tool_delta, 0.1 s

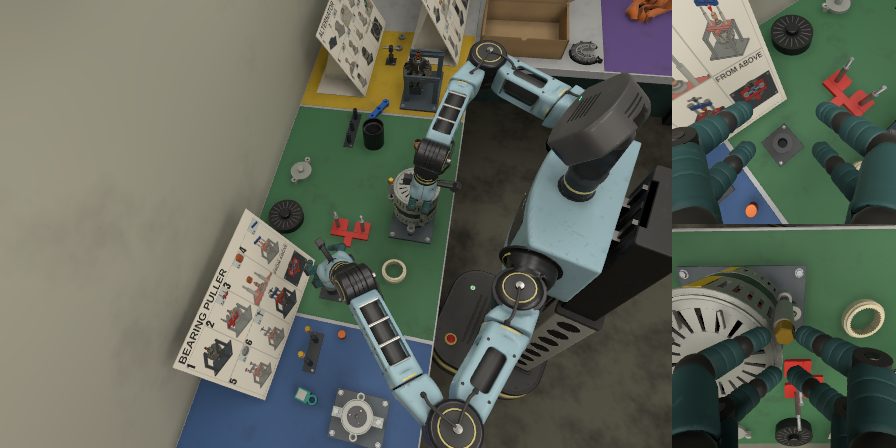R 105 1021 595, -8 100 2, -24 0 -97, 18, tips 18 -17 130, 19 16 131, -19 10 130, -19 -9 130. L -145 962 409, -39 74 54, 81 0 58, 47, tips 19 32 131, 19 -32 131, -19 -32 131, -19 32 131. Base. Camera 1198, -11 88 47, 99 12 0

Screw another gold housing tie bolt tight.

R500500500500500500498t500501500i500500500m500506500r500494501 L500500500t500500500i500500500m500500500r500500500 B500500500
